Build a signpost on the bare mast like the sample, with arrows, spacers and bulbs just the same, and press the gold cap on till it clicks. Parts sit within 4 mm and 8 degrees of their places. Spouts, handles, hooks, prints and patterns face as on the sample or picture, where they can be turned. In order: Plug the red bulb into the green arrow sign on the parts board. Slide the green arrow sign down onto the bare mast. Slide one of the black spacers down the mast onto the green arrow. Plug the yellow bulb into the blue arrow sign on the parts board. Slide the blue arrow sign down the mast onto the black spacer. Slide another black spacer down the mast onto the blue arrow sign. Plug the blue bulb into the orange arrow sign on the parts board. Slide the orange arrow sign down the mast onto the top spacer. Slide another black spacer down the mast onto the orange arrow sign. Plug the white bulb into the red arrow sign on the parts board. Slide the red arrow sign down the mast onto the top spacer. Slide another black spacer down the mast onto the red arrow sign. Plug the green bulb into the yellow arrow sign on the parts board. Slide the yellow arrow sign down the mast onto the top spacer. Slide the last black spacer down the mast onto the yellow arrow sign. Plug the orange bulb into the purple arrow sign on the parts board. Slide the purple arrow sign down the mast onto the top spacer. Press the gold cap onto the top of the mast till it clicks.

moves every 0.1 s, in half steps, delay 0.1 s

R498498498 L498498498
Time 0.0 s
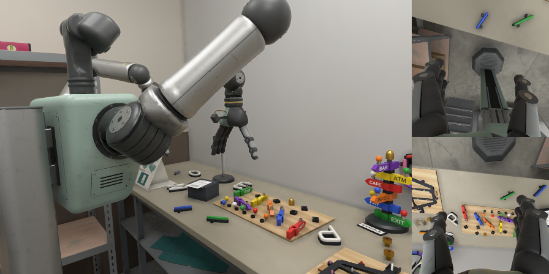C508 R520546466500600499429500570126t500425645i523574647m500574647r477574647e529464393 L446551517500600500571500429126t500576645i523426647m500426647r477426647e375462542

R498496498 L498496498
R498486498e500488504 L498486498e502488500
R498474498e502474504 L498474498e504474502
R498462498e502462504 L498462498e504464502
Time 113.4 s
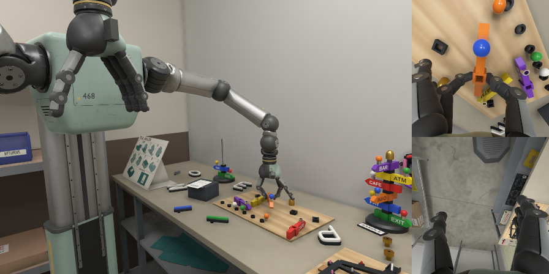C508 R452504369499600500563501577126t500425645i523574647m500574647r477574647e379422353 L562607530500600500401500517017t500516644i523411639m500482646r477411640e513491567

L462432563500516502500i500507504r500505503
L454422579500518500500i500506503r500502501
L450418585500518500500r500502501e436430556
L450418587500518500500e427430550
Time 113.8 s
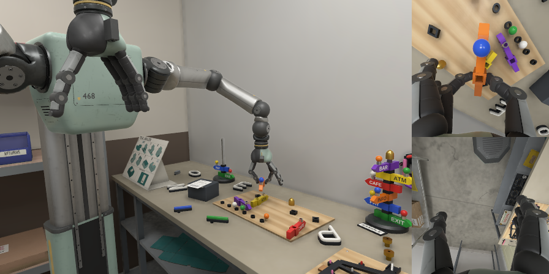C508 R452504369499600500563501577126t500425645i523574647m500574647r477574647e379422353 L555592543500600500404500528017t500516644i523419644m500482646r477415642e504477578

L452418587498518500500i500502501r500502501e425432542
L454418589500518502500e429436532
L456420589500518502500e427440526
L459424591500516500500
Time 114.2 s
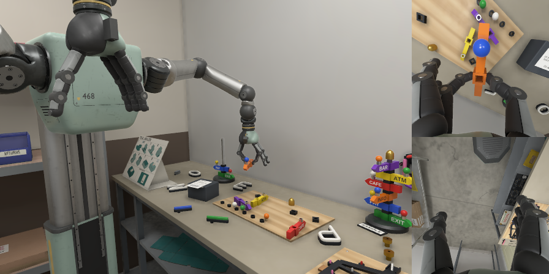C508 R452504369499600500563500577126t500425645i523574647m500574647r477574647e379422353 L545574563500600500409500541017t500516644i523421645m500482646r477417643e487462588

L461424593500516500500m500548466r500502501
L461426597500516502500
L461430599500516500500
L461432603500516500500
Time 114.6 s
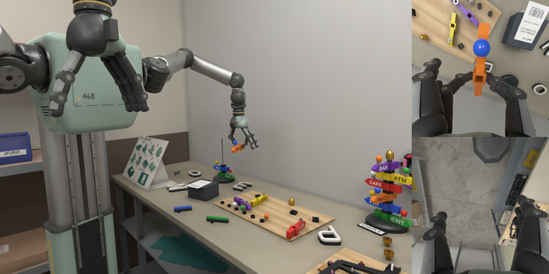C508 R452504369499600500563501577126t500425645i523574647m500574647r477574647e379422353 L537558583500600500415500552017t500516644i523422645m500482646r477418644e471449591

L463438607500516500500
L465444609500516500500
L467454613500516500500
L469464615500516500500
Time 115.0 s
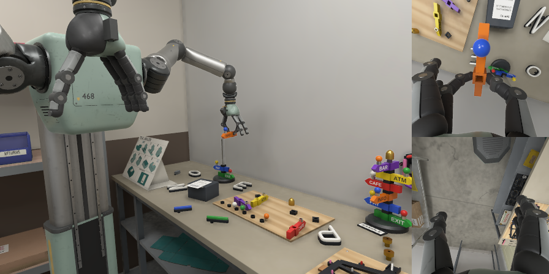C508 R452504369499600500563500577126t500425645i523574647m500574647r477574647e380422353 L529544607500600500422500562017t500516644i523422645m500482646r477418644e462440589

L471476621500516500500
L473490623502514500500
L475510621502514500500
L479526615502512500500
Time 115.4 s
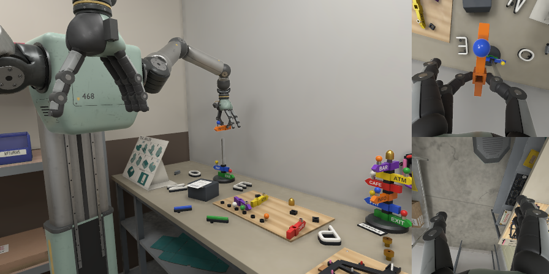C508 R452504369499600500563500577126t500425645i523574647m500574647r477574647e380422353 L524539633500600500430500571017t500516644i523422645m500482646r477418644e467439588

L485536598502508500500
L488538576502506500500
L491528548502504500500
L495516526502502500500
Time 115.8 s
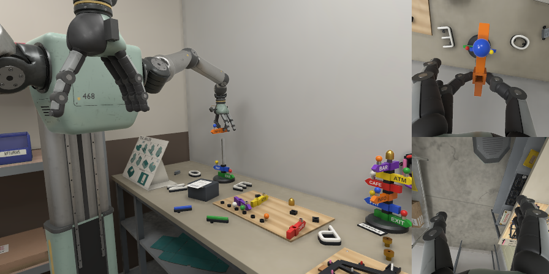C508 R452504369499600500563500577126t500425645i523574647m500574647r477574647e380422353 L521547655500600499435500576017t500516644i523422645m500482646r477418644e478453590

L494506512
L494502506
L496502502
L498502502
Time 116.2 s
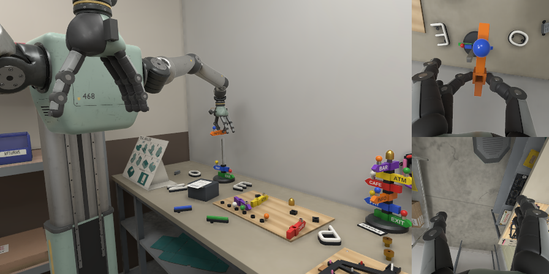C508 R452504369499600500563500577126t500425645i523574647m500574647r477574647e379422353 L520549659500600500436500577017t500516644i523422645m500482646r477418644e481458590

hold
hold
hold
hold
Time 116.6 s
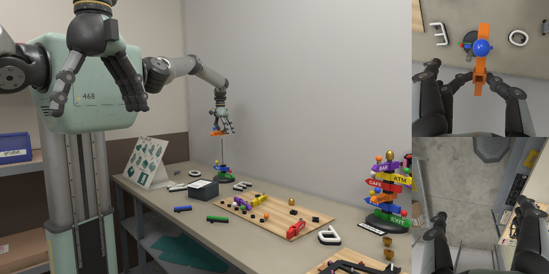C508 R452504369499600500563501577126t500425645i523574647m500574647r477574647e380422353 L520550659500600500436500577017t500516644i523422645m500482646r477418644e481459590

L494496498500502498500
hold
L496498500500500500500
hold
